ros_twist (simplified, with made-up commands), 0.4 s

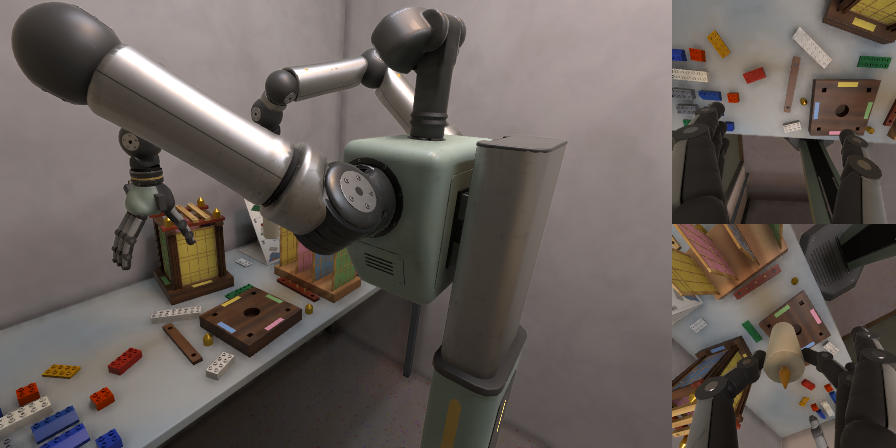R 457 32 326, -2 0 -100, -89 45 2, 36, tips 0 -28 145, 23 81 144, 0 26 146, -23 81 144. L 503 315 278, 1 0 -100, 0 -100 0, 126, tips 0 76 145, 23 -74 147, 0 -74 147, -23 -74 147. Base. Camera -227 610 604, 58 -74 -34, -77 -63 4

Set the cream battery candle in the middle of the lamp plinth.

right_twist: {linear: {x: -0.014, y: 0.110, z: -0.033}, angular: {x: -0.01, y: 0.02, z: 0.18}}
right_gripper: {position: 0.022}
right_thumb: {thumb_x: 0.000, thumb_y: 0.000, thumb_z: 0.000}
right_index: {index_x: 0.000, index_y: 0.000, index_z: 0.000}
right_middle: {middle_x: 0.000, middle_y: 0.000, middle_z: 0.000}
right_ring: {ring_x: 0.000, ring_y: 0.000, ring_z: 0.000}
left_twist: {linear: {x: 0.001, y: -0.001, z: 0.000}, angular: {x: 0.00, y: 0.00, z: 0.00}}
left_gripper: {position: 0.126}
left_thumb: {thumb_x: 0.000, thumb_y: 0.000, thumb_z: 0.000}
left_index: {index_x: 0.000, index_y: 0.000, index_z: 0.000}
left_middle: {middle_x: 0.000, middle_y: 0.000, middle_z: 0.000}
left_ring: {ring_x: 0.000, ring_y: 0.000, ring_z: 0.000}
cmd_vel: {linear: {x: 0.000, y: 0.000}, angular: {z: 0.000}}
